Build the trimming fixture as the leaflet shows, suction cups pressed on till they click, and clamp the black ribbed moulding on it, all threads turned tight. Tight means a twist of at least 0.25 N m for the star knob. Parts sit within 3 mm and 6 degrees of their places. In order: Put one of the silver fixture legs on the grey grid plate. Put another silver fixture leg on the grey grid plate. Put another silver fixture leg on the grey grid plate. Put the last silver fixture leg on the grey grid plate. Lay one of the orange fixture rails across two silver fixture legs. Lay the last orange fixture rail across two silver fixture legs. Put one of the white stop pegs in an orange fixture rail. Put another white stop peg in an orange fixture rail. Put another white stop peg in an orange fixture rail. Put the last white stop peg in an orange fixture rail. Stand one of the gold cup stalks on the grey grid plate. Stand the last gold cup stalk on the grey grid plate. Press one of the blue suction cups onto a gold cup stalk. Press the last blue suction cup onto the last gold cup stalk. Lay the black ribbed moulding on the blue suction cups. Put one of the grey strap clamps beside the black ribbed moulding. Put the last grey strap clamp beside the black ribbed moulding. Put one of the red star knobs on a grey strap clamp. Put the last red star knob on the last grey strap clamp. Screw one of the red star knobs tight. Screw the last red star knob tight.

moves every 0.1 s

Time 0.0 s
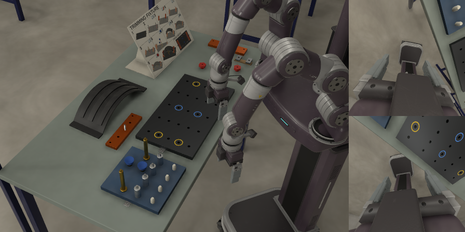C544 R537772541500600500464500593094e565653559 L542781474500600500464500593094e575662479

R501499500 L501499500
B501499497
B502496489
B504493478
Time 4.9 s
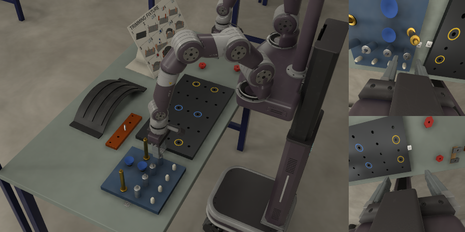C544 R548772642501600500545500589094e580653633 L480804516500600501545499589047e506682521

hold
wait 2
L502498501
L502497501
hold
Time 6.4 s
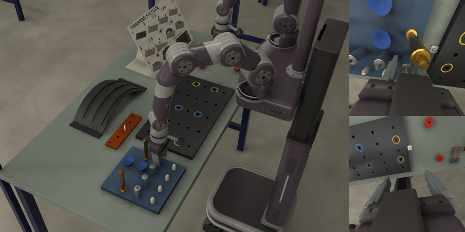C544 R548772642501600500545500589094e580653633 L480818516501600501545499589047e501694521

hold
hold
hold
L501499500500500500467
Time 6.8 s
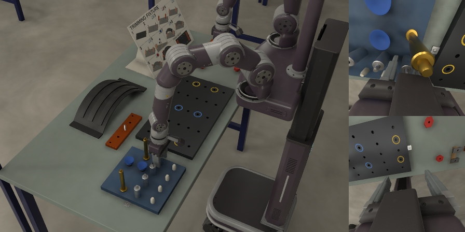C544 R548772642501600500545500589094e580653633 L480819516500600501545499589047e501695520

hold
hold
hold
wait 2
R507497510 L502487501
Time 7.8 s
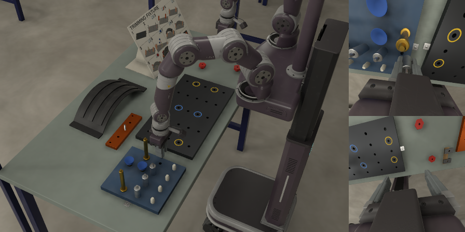C544 R555768653500600499545501589094e586651638 L482810522500600500545500589024e503686525

R528488546 L516494551500500500500
R528488546 L518500554
R528488546 L518500555
R528488546 L519499555
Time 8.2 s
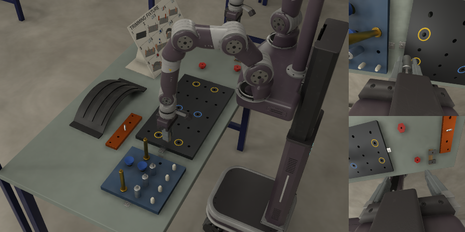C544 R564764669500600499545502589094e593649644 L488809540500600499545501589024e504683542

R529488545 L519499555
R529487546 L518500554
R528487545502500499500 L518500554
R526488541 L518500555
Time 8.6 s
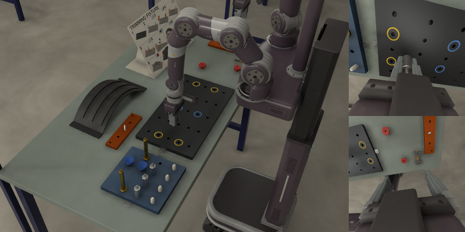C544 R576759690499600499545501590094e598649650 L496809565500600500545500589024e508683560

R523490536 L518499555
R518492528 L518499554
R513494519 L518500554
R507496510 L518500554
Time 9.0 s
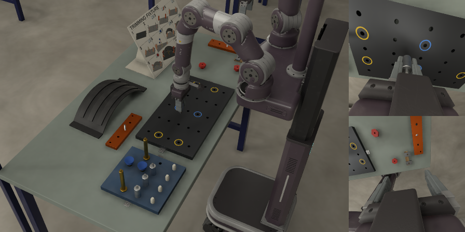C544 R584756702500600499545501590094e601650656 L503809588500600499545501589024e516683578

L518500554
L517500554
L517499554
L518499554
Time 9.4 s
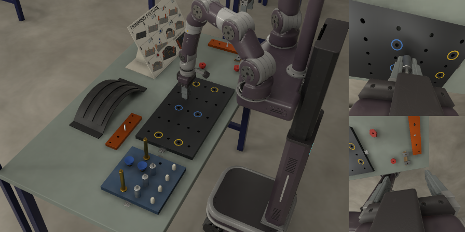C544 R584756703500600500545500590094e601650656 L510809610500600499545501589024e525686591

L518500554
L517500554
L517499553
L516499550
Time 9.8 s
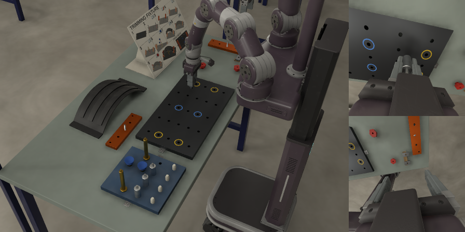C544 R584756703500600500545500590094e601650656 L518809632500600499545501589024e534691602

L514500543
L510505530
L506510518
L502508508
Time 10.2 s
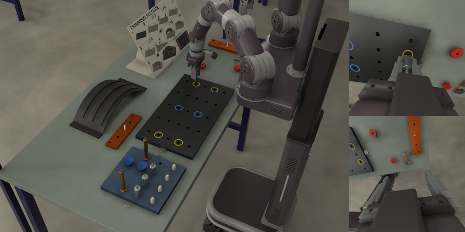C544 R584756703500600500545500590094e601650656 L522811646500600499545500589024e538698608

hold
hold
hold
hold
L501499499
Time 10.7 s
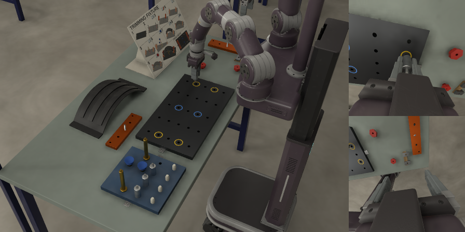C544 R584756703500600500545500590094e601650656 L522812647500600500545500589024e538699608

hold
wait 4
R501498497 L500499497
hold
hold
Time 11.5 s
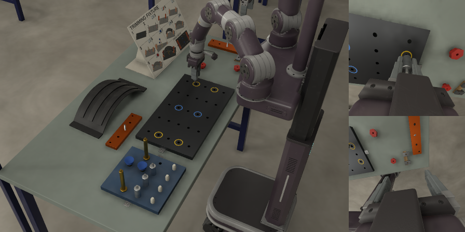C544 R584755703500600500545500590094e601650655 L522812646500600500545500589024e538699608

hold
L500499499
L500500499
L503503497
L505506496
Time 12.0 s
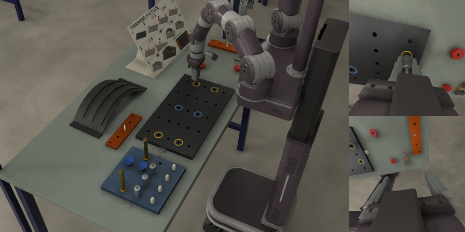C544 R584755703500600500545500590094e601650655 L523813646500600500545500589024e538699608

L504507496
L502506498
L501505499
L500504499
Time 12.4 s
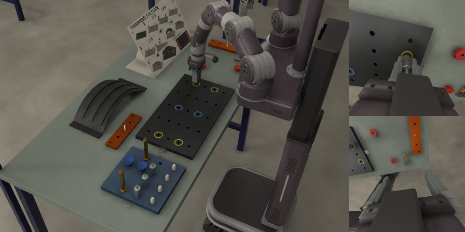C544 R584755703500600500545500590094e601650655 L523816646500600500545500589024e538701608

L500502499
hold
hold
L500504499
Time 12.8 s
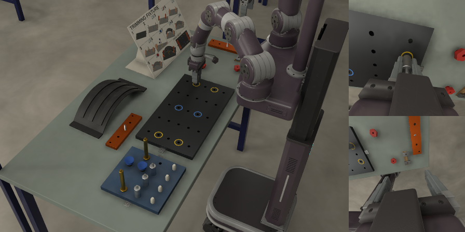C544 R584755703500600500545500590094e601650655 L523817646501600500545500589024e538702609

L500509499
L500507499
L500502499500500500522
hold
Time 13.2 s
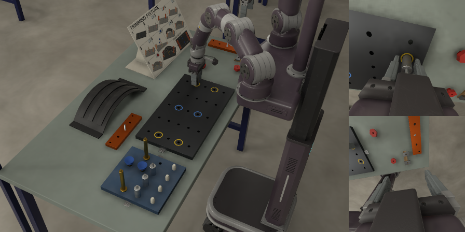C544 R584755703500600500545500590094e601650656 L523820646501600500545500589046e538705609

hold
hold
L501497498
L501487499
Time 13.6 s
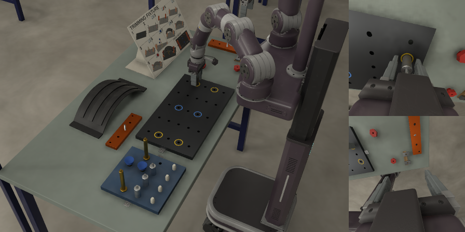C544 R584755703500600500545500590094e601650655 L523819645501600500545500589046e538704609

L501476499
L501467499
L500464496
L495468484
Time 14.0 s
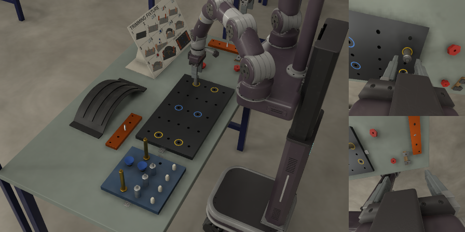C544 R584755703500600500545500590094e601650656 L523806645500600500545500589046e539694607

L490475470
L486486456
L483495448
L482500444
